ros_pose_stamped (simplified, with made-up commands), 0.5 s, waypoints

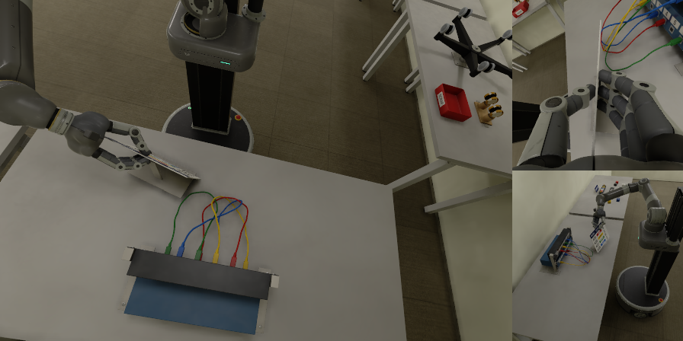R 515 -93 180, -3 77 -63, 89 -27 -37, 0, tips 0 -13 175, 30 8 177, 0 9 178, -30 8 178. Base. Camera 801 163 820, -42 12 -90, -11 98 18
pose: {position: {x: 0.5154, y: -0.0929, z: 0.1801}, orientation: {x: -0.768, y: -0.476, z: -0.213, w: 0.372}}
gripper: {position: 0.0000}
thumb: {thumb_x: 0.0000, thumb_y: -0.0135, thumb_z: 0.1753}
index: {index_x: 0.0303, index_y: 0.0084, index_z: 0.1770}
middle: {middle_x: 0.0000, middle_y: 0.0090, middle_z: 0.1776}
ring: {ring_x: -0.0303, ring_y: 0.0076, ring_z: 0.1778}
base: {forward: 0.0000, left: 0.0000, turn_left: 0.000}

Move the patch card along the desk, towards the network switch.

pose: {position: {x: 0.5204, y: -0.0761, z: 0.1722}, orientation: {x: -0.767, y: -0.475, z: -0.213, w: 0.374}}
gripper: {position: 0.0003}
thumb: {thumb_x: 0.0000, thumb_y: 0.0003, thumb_z: 0.1688}
index: {index_x: 0.0303, index_y: 0.0024, index_z: 0.1744}
middle: {middle_x: 0.0000, middle_y: 0.0013, middle_z: 0.1744}
ring: {ring_x: -0.0303, ring_y: 0.0008, ring_z: 0.1751}
base: {forward: -0.0001, left: 0.0000, turn_left: 0.000}
